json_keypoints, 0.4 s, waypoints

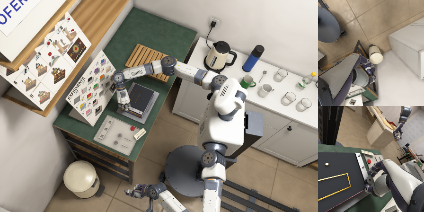R 604 -152 91, 0 5 -100, -50 86 4, 32, tips 15 23 124, 24 70 126, 6 70 126, -10 41 66, -21 39 59. L 463 403 159, 95 -3 -31, 31 1 95, 10, tips 15 -34 124, 24 -59 125, 7 -60 125, -10 -40 66, -21 -39 59. Camera 398 645 1703, -1 -46 -89, -98 -17 10
{"right": {"points": [604.4, -157.8, 211.0, 617.3, -174.2, 90.0, 591.1, -129.3, 92.3], "thumb": [15.5, 23.1, 124.3], "index": [23.7, 70.2, 125.5], "middle": [5.8, 70.2, 125.5], "ring": [-10.2, 40.7, 66.1], "little": [-21.0, 39.1, 59.5]}, "left": {"points": [349.1, 406.0, 196.1, 467.9, 403.1, 173.3, 458.6, 402.7, 144.9], "thumb": [15.2, -34.4, 124.4], "index": [23.5, -59.1, 125.1], "middle": [6.6, -59.6, 125.1], "ring": [-10.0, -40.3, 65.6], "little": [-21.2, -38.9, 59.3]}}

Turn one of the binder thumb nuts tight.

{"right": {"points": [605.7, -157.8, 212.2, 620.1, -174.3, 91.4, 589.5, -131.8, 93.3], "thumb": [15.7, 22.7, 124.3], "index": [23.7, 70.7, 125.7], "ring": [-10.3, 40.8, 65.8], "little": [-21.7, 39.5, 58.2]}, "left": {"points": [348.1, 406.5, 197.2, 466.9, 402.8, 174.6, 457.5, 402.5, 145.7], "thumb": [15.4, -34.2, 124.3], "index": [23.5, -58.9, 125.1], "middle": [6.5, -60.4, 125.2], "ring": [-10.1, -40.5, 64.5], "little": [-20.9, -38.9, 59.4]}}
